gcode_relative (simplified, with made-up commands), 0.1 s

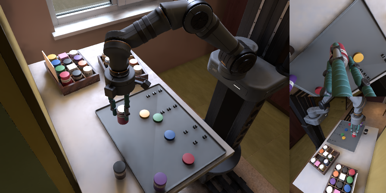R 620 -44 125, 1 0 -100, 2 -100 0, 44. Camera 853 464 779, -38 -58 -72, -84 53 2

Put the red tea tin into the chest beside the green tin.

G91 G1 X-7.7 Y-19.5 Z8.6 A0.2 B0.3 C1.0 S40.9
